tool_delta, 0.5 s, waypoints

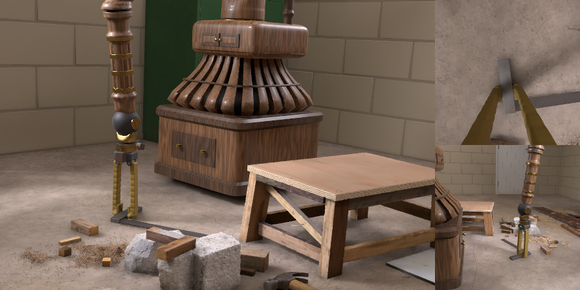R -297 615 1966, 0 100 1, 94 0 -35, 33. Camera 638, 1 18 98, 100 -5 0

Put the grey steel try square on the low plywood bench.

R492543320500500500467
